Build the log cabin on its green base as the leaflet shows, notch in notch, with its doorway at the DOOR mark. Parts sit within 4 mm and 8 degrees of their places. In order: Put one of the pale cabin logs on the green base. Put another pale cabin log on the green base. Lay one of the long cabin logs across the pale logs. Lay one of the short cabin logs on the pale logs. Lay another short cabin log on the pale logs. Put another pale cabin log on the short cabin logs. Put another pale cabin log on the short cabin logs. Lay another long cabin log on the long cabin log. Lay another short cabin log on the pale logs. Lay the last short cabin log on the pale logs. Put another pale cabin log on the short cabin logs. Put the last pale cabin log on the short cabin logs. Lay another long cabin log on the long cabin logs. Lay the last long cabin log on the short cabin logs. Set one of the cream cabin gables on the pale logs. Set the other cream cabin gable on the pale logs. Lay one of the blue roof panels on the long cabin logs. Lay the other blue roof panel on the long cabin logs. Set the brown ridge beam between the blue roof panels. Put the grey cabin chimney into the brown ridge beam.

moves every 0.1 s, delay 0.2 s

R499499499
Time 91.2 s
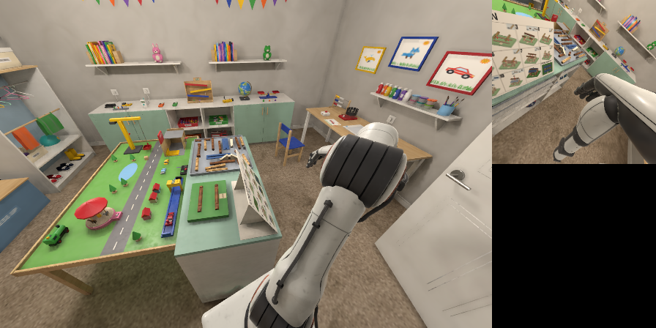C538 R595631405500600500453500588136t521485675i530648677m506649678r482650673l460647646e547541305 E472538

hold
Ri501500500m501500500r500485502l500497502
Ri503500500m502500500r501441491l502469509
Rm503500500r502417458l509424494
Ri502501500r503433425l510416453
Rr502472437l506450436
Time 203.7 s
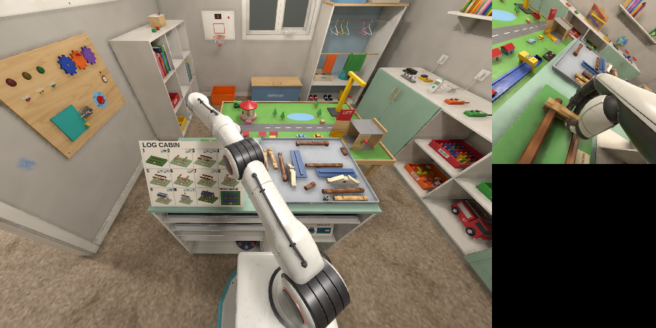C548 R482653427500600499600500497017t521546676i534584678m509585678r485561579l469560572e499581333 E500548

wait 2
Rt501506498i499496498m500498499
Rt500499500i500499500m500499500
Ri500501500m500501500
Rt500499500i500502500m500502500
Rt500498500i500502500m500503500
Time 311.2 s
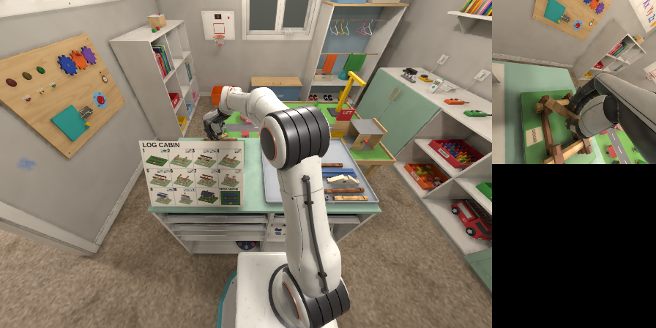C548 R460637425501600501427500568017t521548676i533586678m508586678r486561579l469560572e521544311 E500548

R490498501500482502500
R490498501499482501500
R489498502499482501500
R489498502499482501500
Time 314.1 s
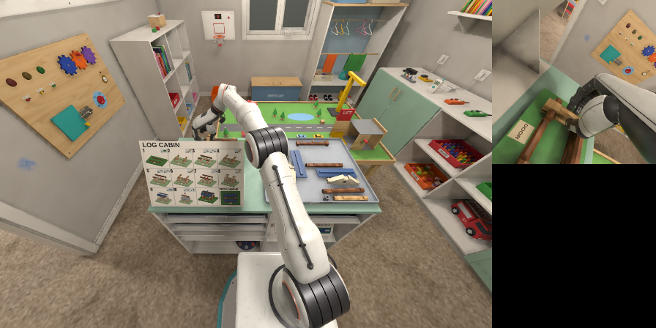C548 R447646428500600500400500503017t521548676i533586678m508586678r486561579l469560572e514571334 E500548

R499501500
R499501499
R500501498
R500501497
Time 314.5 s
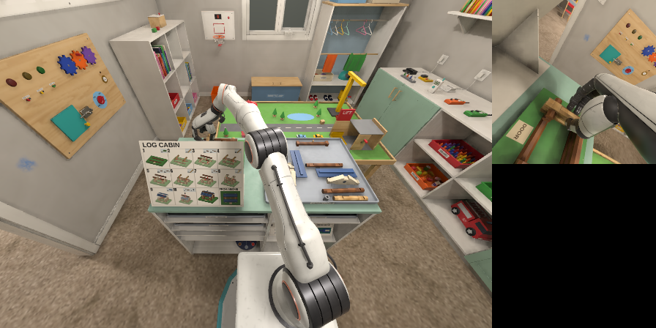C548 R447646428500600500400500503017t521548676i533586677m508586678r486561579l469560572e513573335 E500548

R501501497
R502501497
R503501498
hold
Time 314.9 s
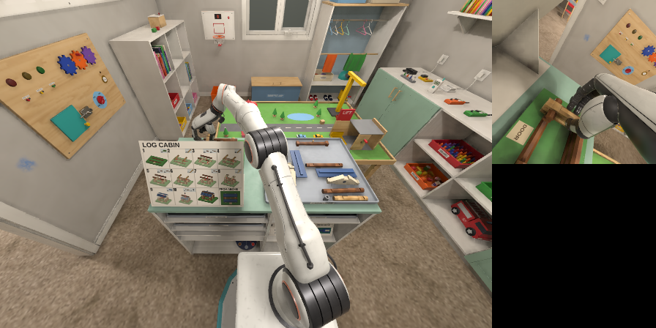C548 R446646428500600500400500503017t521547676i533586677m508586677r486561579l469560572e513572335 E500548

R502501500
hold
hold
R501501500
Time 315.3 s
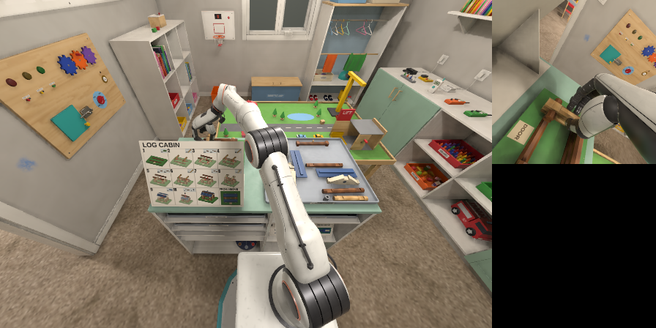C548 R447646428500600500400500503017t521548676i533586677m508586678r486561579l469560572e513572335 E500548

hold
hold
hold
R501498499
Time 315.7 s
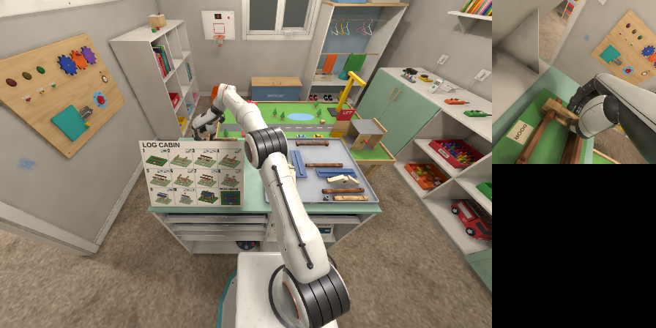C548 R447646428500600500400500503017t521548676i533586677m508586678r486561579l469560572e513572335 E500548

R501494499
R501490499
R501489499
R501493499
R501497499
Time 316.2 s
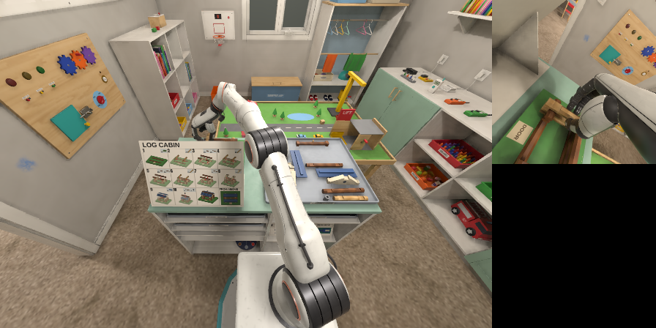C548 R447644428500600500400500503017t521547676i533586677m508586678r486561579l469560572e513572334 E500548

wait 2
R500503499500500499500
R500507499t501513496
R500508499
R501506499
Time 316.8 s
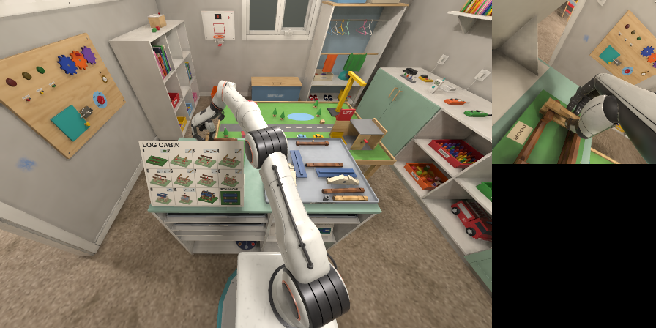C548 R447643428500600500400500503017t521547676i533586677m508586678r486561579l469560572e513572335 E500548

hold
R501501499
hold
hold
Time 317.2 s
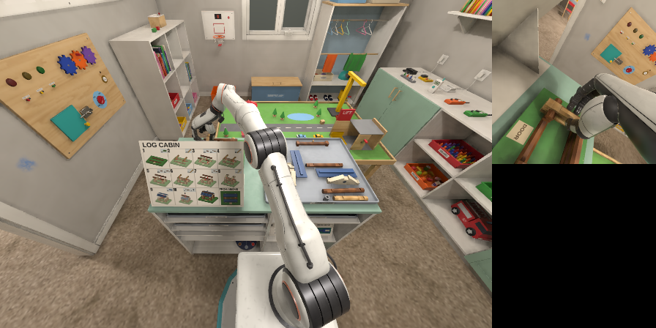C548 R446646428501600500400501503017t521547676i533585677m508586677r486561579l469560572e513573335 E500548

R501500498
R501500497
R502500497
R503500499
hold
R502500501
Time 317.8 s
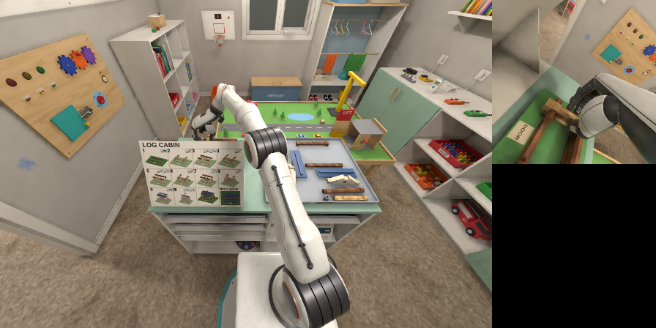C548 R447646428501600500400501503017t521547676i533585677m508586677r486561579l469560572e513572334 E500548

R500500501
R500500501
R499500500
R499500499
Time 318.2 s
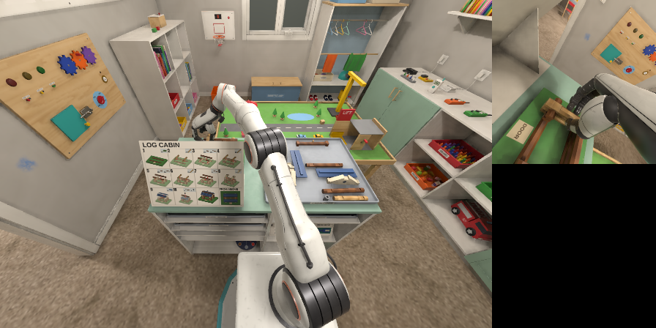C548 R447646428501600500400501503017t521547676i533585677m508586677r486561579l469560572e513573335 E500548

R499500497
R500500496
R501501497
R502501498
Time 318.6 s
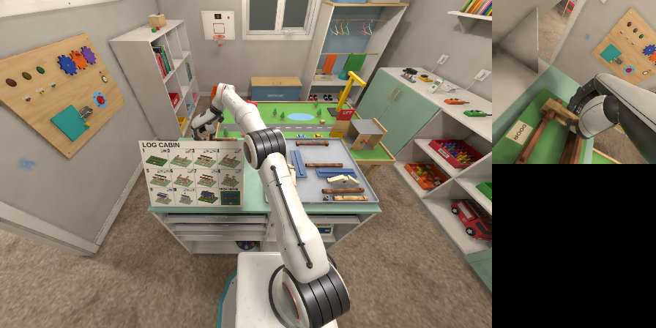C548 R446646428501600500400501503017t521547676i533585677m508585677r486561579l469560572e513573335 E500548

hold
R503501499
R502501500
hold
hold
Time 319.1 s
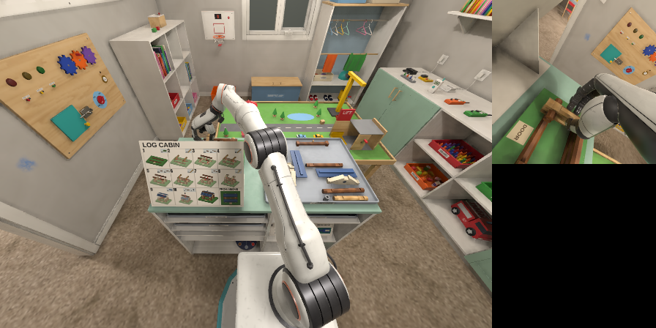C548 R446646428501600500400501503017t521547676i533585677m508585677r486561579l469560572e513572335 E500548

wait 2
R501497499
R501494499
R501490499
R501489498
